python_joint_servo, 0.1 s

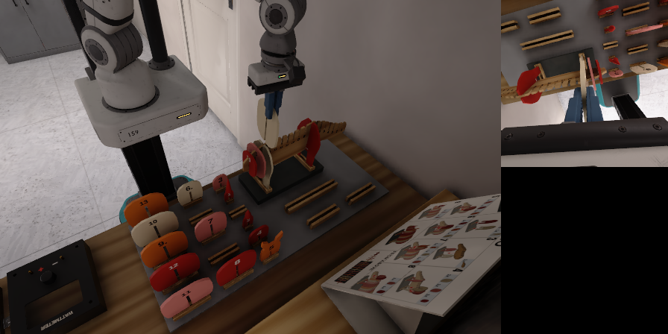R joints -33 16 116 -1 48 42, 436 240 1089, 0 -1 -100, -16 -99 1, 5. Torso joints 591. Base. Camera 853 -107 1495, -55 38 -74, 55 84 3
arm.servo_j([-0.573, 0.284, 2.027, -0.013, 0.833, 0.740])
arm.gripper.move(0.005)
torso.move(0.591)
base.move(0.000, 0.000, 0.000)

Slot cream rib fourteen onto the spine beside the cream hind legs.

arm.servo_j([-0.621, 0.298, 2.017, -0.002, 0.832, 0.676])
arm.gripper.move(0.000)
